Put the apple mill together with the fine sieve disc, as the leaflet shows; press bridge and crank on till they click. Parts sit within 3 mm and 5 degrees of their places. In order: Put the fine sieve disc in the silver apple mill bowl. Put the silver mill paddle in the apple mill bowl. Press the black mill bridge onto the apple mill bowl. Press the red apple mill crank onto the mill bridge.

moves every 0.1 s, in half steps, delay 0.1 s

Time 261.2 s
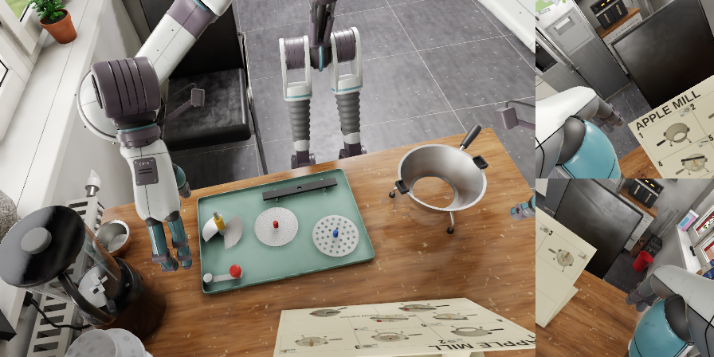C554 R446639329500600500509500400119t521486652i530630654m506630655e386654425 L585638306499600500492499600119t522514652i530370654m506370654e653641404

hold
R500490500e496488501 L500490500e494500500
R500470500498500500500e490464506 L500468500498500500500e481494501
R500448500e487438509 L500444500e472478503
R500436502496500499500e487426511 L500430502496500499500e470464505
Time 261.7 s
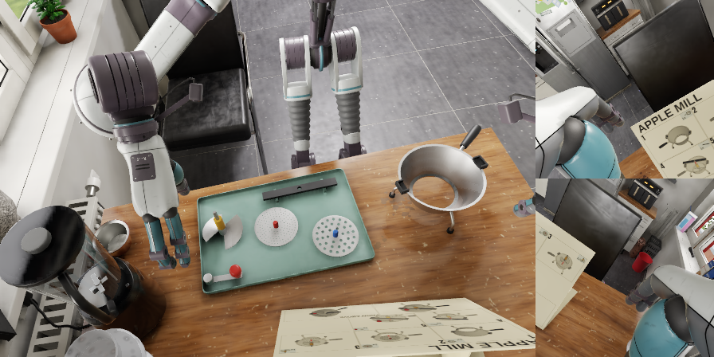C554 R446635329500600499509499400119t521486652i530630654m506630655e385651426 L585634305499600499492500600119t522514652i530370654m506370654e651640404

R500436502e491428510 L500434502e471460507
R500448502e495436513 L500448502e472462511
R500456500e498440514 L500458500e473462516
R500468500e499444518 L500470498e472466520
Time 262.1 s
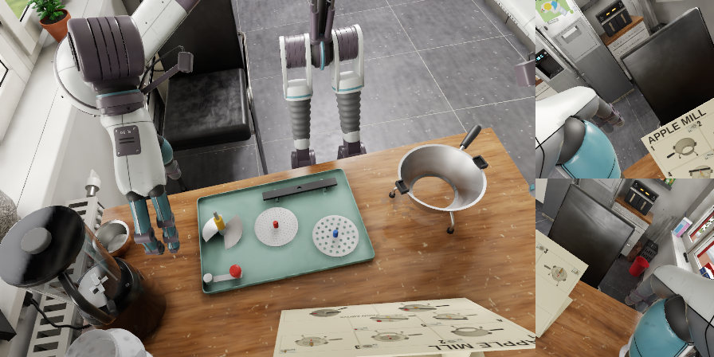C554 R446622329501600497509497400119t521486652i530630654m506630655e383636427 L585620306500600498492502600119t522514652i530370654m506370654e645632406

R500484500502500500500e502452523 L500488500502500500500e471474526
R500508500504500501500e503470521 L500512500504500501500e473494524
R500516500 L500520500e482508512
L500520498502500499500
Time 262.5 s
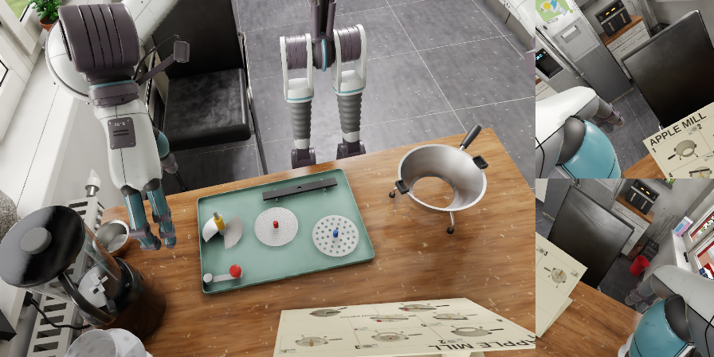C554 R446620329500600500509500400119t521486652i530630654m506630655e383626431 L585618306499600500492500600119t522514652i530370654m506370654e640626410

hold
hold
hold
hold
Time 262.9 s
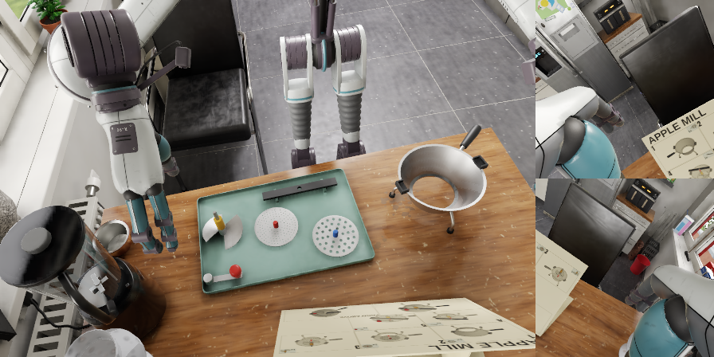C554 R446621329500600500509500400119t521486652i530630654m506630655e383627432 L585620305499600501492499600119t522514652i530370654m506370654e639628410

Ri502500500m501500500
Ri503500500m502500500
Ri503500500m503500500
L500498500
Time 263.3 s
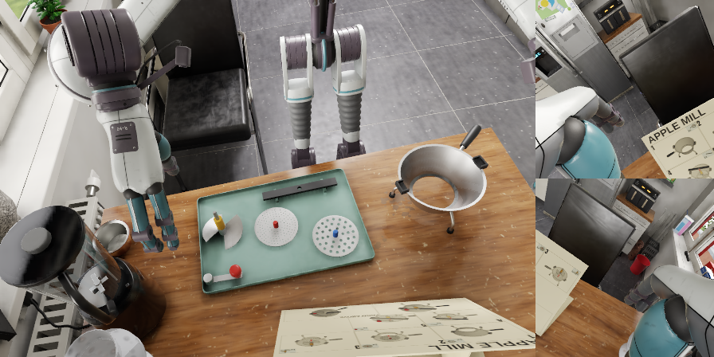C554 R446621329500600499509499400119t521486652i532629654m507630655e383627432 L585620306499600500492499600119t522514652i530370654m506370654e639628410

R500498500
hold
hold
R506516508500502500500t500501500i500496501m500499500
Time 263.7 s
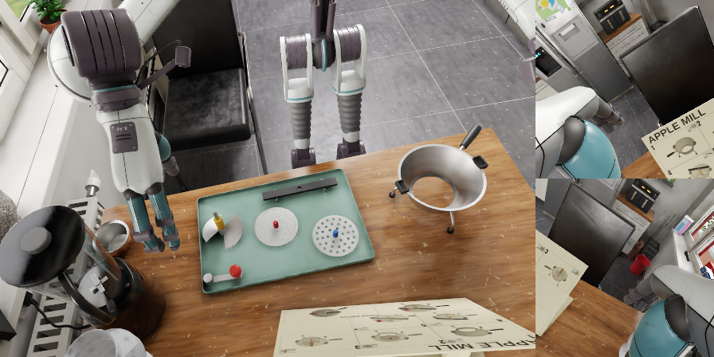C554 R446621329500600499509499400119t521486652i533629654m509630655e383627432 L585620306499600500492500600119t522514652i530370654m506370654e639628410

R514532516500506500500t500504501i500492501m500495500
R521550524500510500500t500507501i501490501m500492500
R526560529500512500500t500510501i501490500m500489500
R532576535500514500500t500511501i500490500m500489500
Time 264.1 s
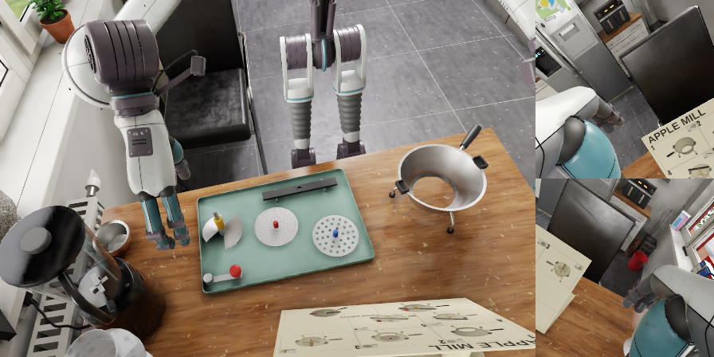C554 R449628333500600499504499400110t522492653i534620655m509624654e383630435 L585620306499600500492499600119t522514652i530370654m506370654e639628410

R537584541500514500500t500511500i500490500m500489500
R537588542502516500500t500511500i500489500m500489500
R537590542502516500500t500511500i500489500m500489500
R539592543500516500500t500511500i500489500m500489500
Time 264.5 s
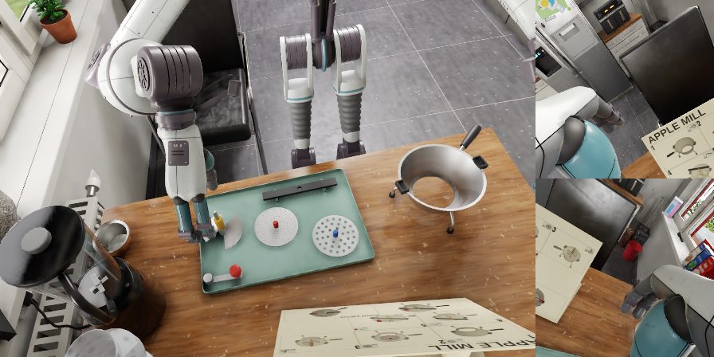C554 R456646341500600500493500400083t522505653i534607655m509610654e385638442 L585620306499600500492500600119t522514652i530370654m506370654e639628410

R539592543500516502500t500511500i500489500m500489500
R537590542500516502500t500510500i500489500m500489500
R539590543500516500500t500509500i500489500m500489500
R539592543500516500500t500509500i500489500m500488500
